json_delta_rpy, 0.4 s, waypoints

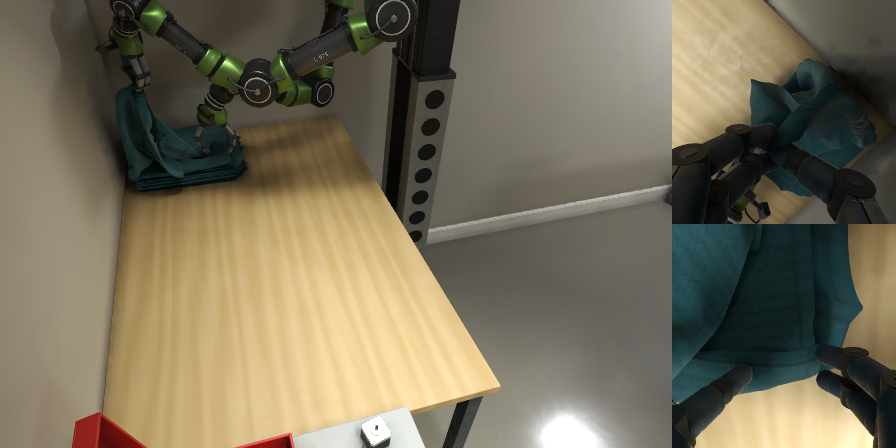R 548 -3 930, 0 0 -100, -100 -1 0, 50, tips 0 -34 145, 12 33 146, -12 33 146. L 727 43 1177, 1 0 -100, 61 -79 0, 0, tips 0 -4 142, 12 -13 143, -12 -6 147. Base. Camera 498 1365 1716, -19 -75 -64, -97 23 1

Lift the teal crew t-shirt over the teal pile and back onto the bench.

{"right": {"position": {"x": 1.5, "y": 9.7, "z": -20.5}, "rotation": {"roll": -0.1, "pitch": 0.0, "yaw": 0.7}, "grip": 0.40, "thumb": {"thumb_x": 0.0, "thumb_y": -0.3, "thumb_z": 0.0}, "index": {"index_x": 0.0, "index_y": 0.6, "index_z": 0.1}, "middle": {"middle_x": 0.0, "middle_y": 0.6, "middle_z": 0.0}}, "left": {"position": {"x": -0.3, "y": 0.3, "z": 0.2}, "rotation": {"roll": 0.0, "pitch": 0.1, "yaw": 0.5}, "thumb": {"thumb_x": 0.0, "thumb_y": -24.0, "thumb_z": -17.7}, "index": {"index_x": 0.0, "index_y": 14.1, "index_z": -6.0}, "middle": {"middle_x": 0.0, "middle_y": 26.9, "middle_z": -15.3}}, "base": {"forward": -0.1, "left": 0.2, "turn_left": 0.0}}
